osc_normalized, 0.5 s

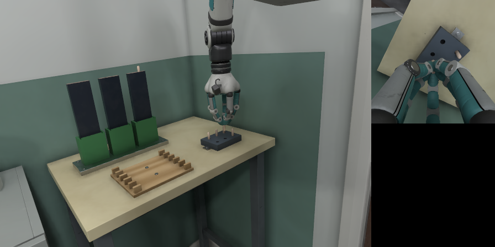R 395 -469 84, 0 0 -100, 76 -65 0, 2, tips 0 -8 146, 8 -3 147, 6 8 147, -6 8 146, -9 -2 148. Base. Camera 86 246 337, 51 -80 -31, -86 -50 -10

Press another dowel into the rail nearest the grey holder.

[0.404, 0.162, 0.497, 0.000, 0.000, 0.000, 0.93, 0.000, 0.000, 0.000, 0.000, 0.000, 0.000, 0.000, 0.000, 0.000, 0.000, 0.000, 0.000, 0.000, 0.000, 0.000, 0.000, 0.000, 0.000]
